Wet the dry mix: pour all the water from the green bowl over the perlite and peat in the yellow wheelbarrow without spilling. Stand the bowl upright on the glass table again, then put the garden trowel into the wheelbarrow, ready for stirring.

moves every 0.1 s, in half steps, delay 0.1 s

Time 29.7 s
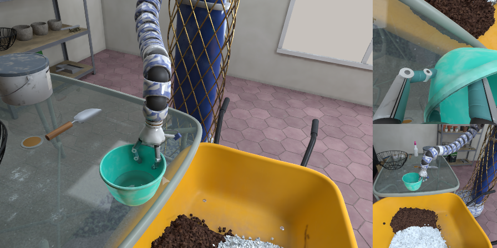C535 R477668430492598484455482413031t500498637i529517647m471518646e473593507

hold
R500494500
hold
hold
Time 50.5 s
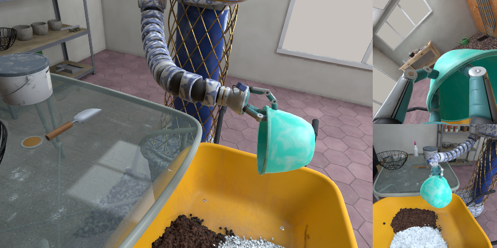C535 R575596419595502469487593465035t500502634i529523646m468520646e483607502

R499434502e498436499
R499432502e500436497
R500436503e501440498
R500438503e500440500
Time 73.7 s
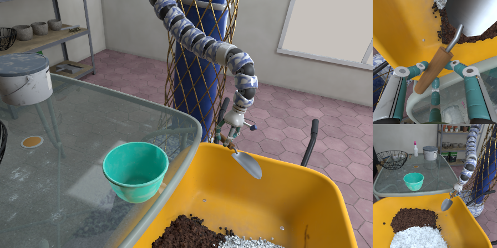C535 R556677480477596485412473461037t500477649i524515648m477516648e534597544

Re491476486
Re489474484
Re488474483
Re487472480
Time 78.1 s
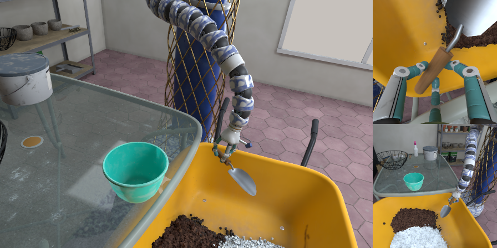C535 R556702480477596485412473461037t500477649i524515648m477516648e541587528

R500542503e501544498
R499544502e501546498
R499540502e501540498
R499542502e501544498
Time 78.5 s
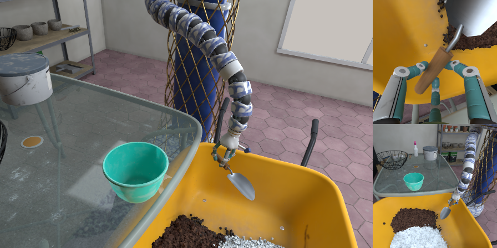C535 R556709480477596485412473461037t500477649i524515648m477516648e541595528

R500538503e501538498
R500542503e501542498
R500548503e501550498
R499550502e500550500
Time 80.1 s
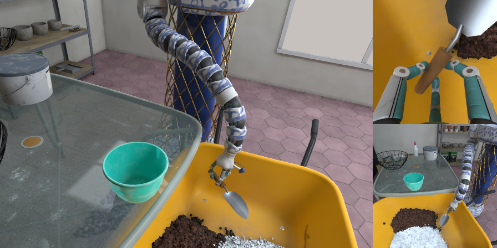C535 R556740480477596485412473461037t500477649i524515648m477516648e541625528

R500540503e501540498
R499544502e501546498
R499540502e501542498
R502534501e501536498
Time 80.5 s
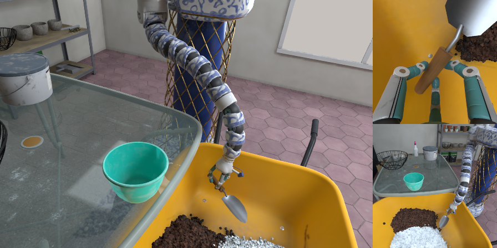C535 R556747480477596485412473461037t500477649i524515648m477516648e541633528

R502542501e501544498
R500548503e501548498
R499552502e501552498
R500550500e501552498
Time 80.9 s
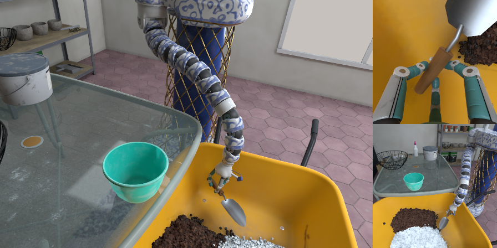C535 R556754480477596485412473461037t500477649i524515648m477516648e541640528

R500550500e501552498
R500550500e501552498
R500552503e500552500
R500552503e501554498
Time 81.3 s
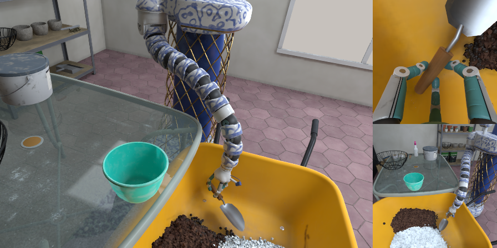C535 R556763480477596485412473461037t500477649i524515648m477516648e541648528

R500550503e501552498
R500548500e501550498
R500544500e501544498
R500538500e501536498
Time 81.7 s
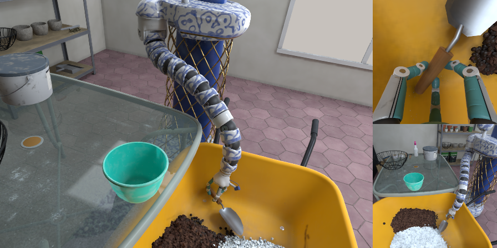C535 R556771480477596485412473461037t500477649i524515648m477516648e541656528

R499532502
R499524502e503520500
Ri496498497m497490498
Ri495498497m498488498
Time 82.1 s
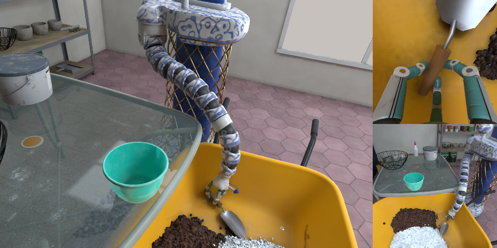C535 R556776480477596485412473461035t500477649i524513648m481519647e541662528

Ri494498497m499488497
Ri492493496m502486497
Ri491488495m505485496
Ri492484495m506484497
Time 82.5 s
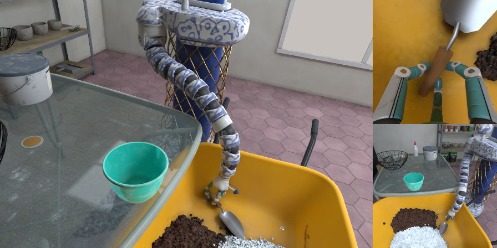C535 R556776479478596485412473461035t500480648i522517647m480521646e541662528

hold
hold
Ri498494500m498489501
Ri497492500m499488501
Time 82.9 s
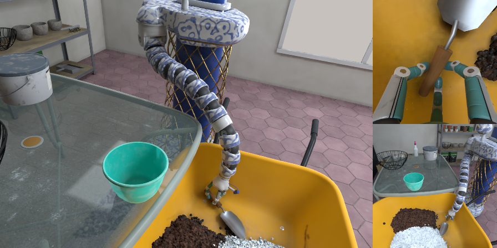C535 R556776480478596485412473461035t500479648i523515647m482521646e542662528

Ri496489499m500487500
Ri495485497m503485498
Ri493483495m505484496
Rt500500498i506497499m493497499
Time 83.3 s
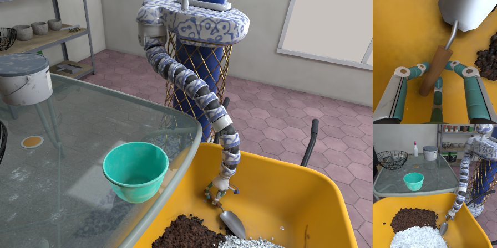C535 R556776480478596485412473461035t500479648i523516648m481521648e542662528

Rt500491498i510501500m490500500
Rt500493497i510503500m489501501
R500500503t500493497i509508501m487504502
Rt500491497i507509500m487508501
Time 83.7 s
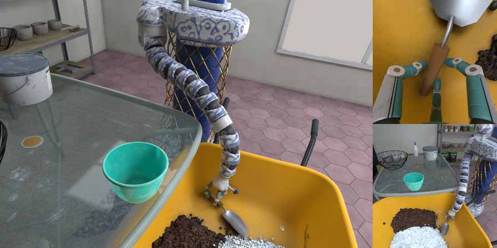C535 R556777480478596485412473461050t500471646i531516648m473522648e542662528

Rt500488499i503506500m489511500
Rt500482501i501502500m495506499
Rt500490502i501500499m499498499
Rt500496502i501499499m501493499
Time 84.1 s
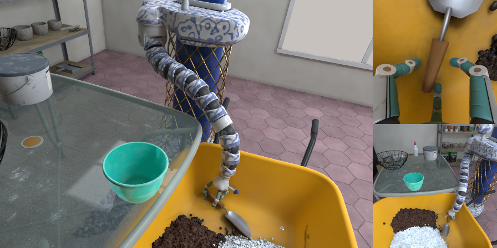C535 R556777480478596485412473461074t500456645i535523648m462531648e542662528

Rt500502501m500493499
Ri501499499m500492499
Rm500491498
Rt500501500m500490498
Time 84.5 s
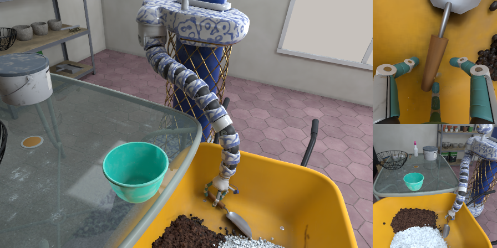C535 R556777480477596485412473461071t500456647i536522647m463523647e542662528

hold
Rm499498501
Rm499503502
Rm500508502
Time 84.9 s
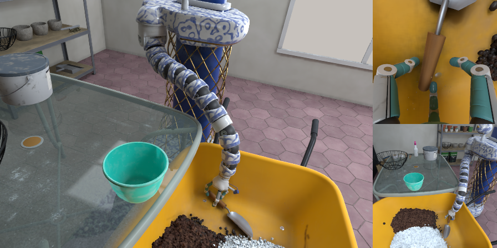C535 R556777480477596485412473461068t500456647i537521647m464517646e542662528

Rt500496500i504502500m495506500
R501488498t500486500i513507500m487509500
R502474497
R504454495t500489500
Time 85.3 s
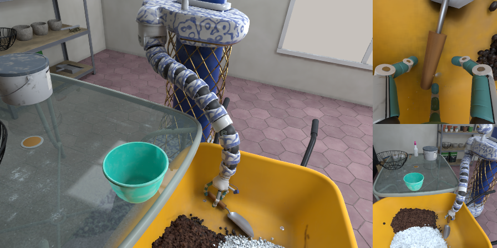C535 R556776480478596485412473461085t500449647i543525647m456526647e542662528

R505436494
R505416494t500499500
R504400491
R508386486
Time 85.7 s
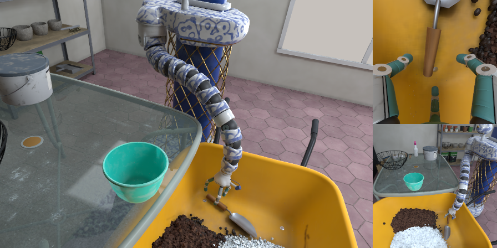C535 R557766479478596485412473461099t500442647i549528647m451529647e543654527

R508384486
R507390488
R507402490
R506422492
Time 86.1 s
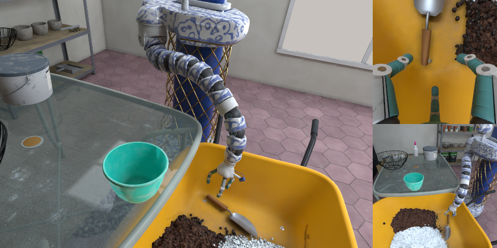C535 R558749477478596485412474461099t500442647i549528647m450529647e544637527

R506438492
R504460495
hold
hold
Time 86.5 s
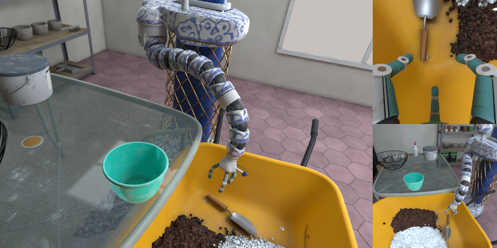C535 R559740475478596485412474461099t500442647i549528647m450529647e544629527

hold
hold
hold
hold
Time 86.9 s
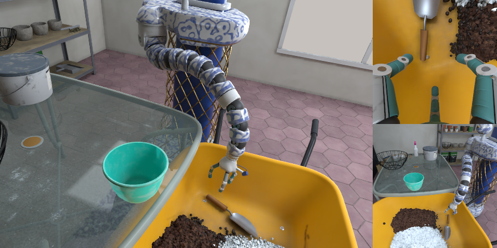C535 R559739475478596485412473461099t500442647i549528647m450529647e544628527

hold
hold
hold
hold
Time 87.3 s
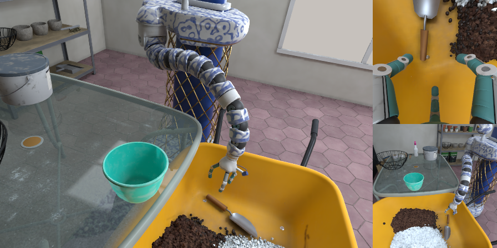C535 R559739475478596485412473461099t500442647i549528647m450529647e544628527

hold
hold
hold
hold
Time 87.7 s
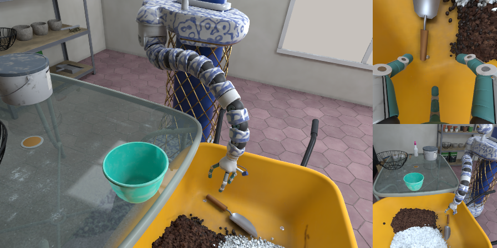C535 R559739475478596485412473461099t500442647i549528647m450529647e544628527

hold
hold
hold
hold
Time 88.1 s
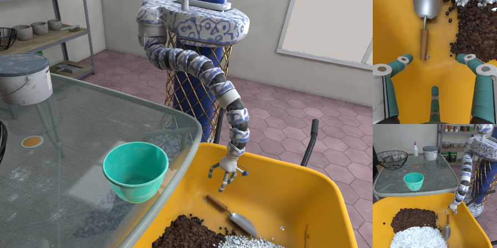C535 R559739475478596485412473461099t500442647i549528647m450529647e544628527

hold
hold
hold
hold
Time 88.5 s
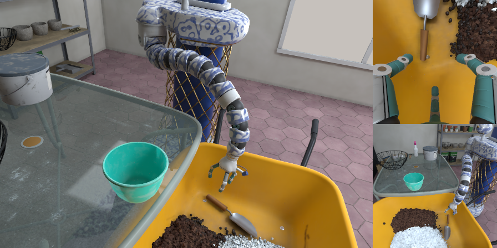C535 R559739475478596485412473461099t500442647i549528647m450529647e544628527

done
